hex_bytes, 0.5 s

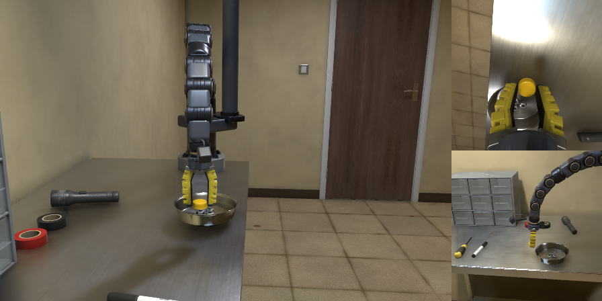R -53 281 818, 1 99 -11, -100 0 -6, 29. Camera 365, 0 21 98, 100 -1 0

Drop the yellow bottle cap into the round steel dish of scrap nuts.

2FB78E7B58067FE7D8B9E
